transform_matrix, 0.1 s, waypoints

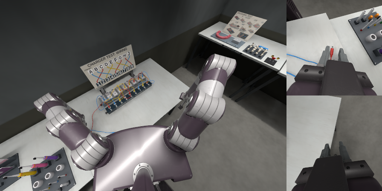R 366 -421 183, 37 -28 -89, -61 -80 0, 32. L 155 427 52, -71 2 -71, 3 100 0, 32. Base. Camera 10 -10 908, 52 -8 -85, -15 -99 0
right matrix: 0.706 -0.606 0.368 0.366 -0.536 -0.796 -0.282 -0.421 0.463 0.001 -0.886 0.183; gripper: 0.032
left matrix: -0.705 0.033 -0.708 0.155 0.026 0.999 0.020 0.427 0.708 -0.004 -0.706 0.052; gripper: 0.032
base: 0.000 0.000 0.000

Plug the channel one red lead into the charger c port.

right matrix: 0.707 -0.602 0.372 0.366 -0.534 -0.798 -0.278 -0.421 0.464 -0.002 -0.886 0.183
left matrix: -0.705 0.035 -0.708 0.154 0.027 0.999 0.022 0.424 0.708 -0.004 -0.706 0.034
base: -0.001 0.001 0.000
